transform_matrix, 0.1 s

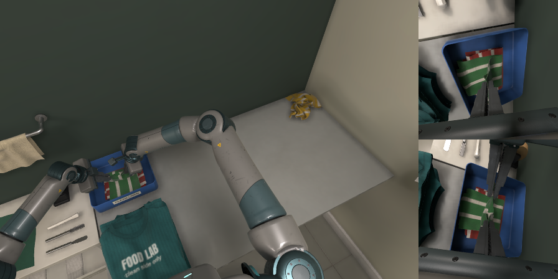R 756 77 143, 31 32 -89, 94 -1 33, 3. L 757 168 143, 30 -33 -89, 95 -1 32, 4. Base. Camera 54 -48 1119, 56 -23 -79, -42 -91 -4
right matrix: -0.100 0.945 0.313 0.756 0.946 -0.007 0.325 0.077 0.309 0.328 -0.893 0.143; gripper: 0.003
left matrix: 0.113 0.946 0.304 0.757 0.943 -0.006 -0.332 0.168 -0.312 0.324 -0.893 0.143; gripper: 0.004
base: 0.000 0.000 0.000

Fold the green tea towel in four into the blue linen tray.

right matrix: -0.111 0.933 0.343 0.777 0.946 -0.006 0.324 0.076 0.304 0.360 -0.882 0.169; gripper: 0.000
left matrix: 0.123 0.935 0.334 0.778 0.943 -0.006 -0.333 0.168 -0.309 0.356 -0.882 0.168; gripper: 0.000
